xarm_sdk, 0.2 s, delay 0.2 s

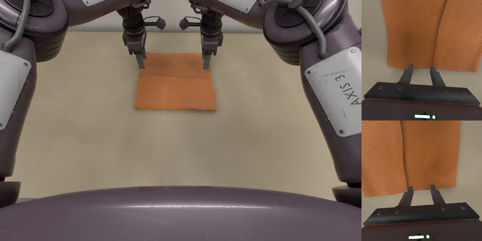R 658 -96 258, 0 0 -100, 100 0 0, 45. L 660 149 258, 0 0 -100, -100 1 0, 44. Base. Head 0 60. Camera 123 0 730, 49 0 -87, 0 -100 0
right.set_servo_cartesian([657.5, -96.0, 257.7, 179.8, 0.2, 89.7])
right.set_gripper_position(349)
left.set_servo_cartesian([659.6, 149.0, 258.1, -179.8, -0.1, -90.5])
left.set_gripper_position(341)
base.move(0.0, 0.0, 0.0)
head.move(0.0, 60.1)

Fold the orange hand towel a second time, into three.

right.set_servo_cartesian([658.3, -96.3, 256.2, 179.9, 0.1, 89.7])
left.set_servo_cartesian([660.6, 149.3, 256.6, -179.9, -0.1, -90.5])
base.move(45.2, 0.0, 0.0)
head.move(-0.1, 60.2)
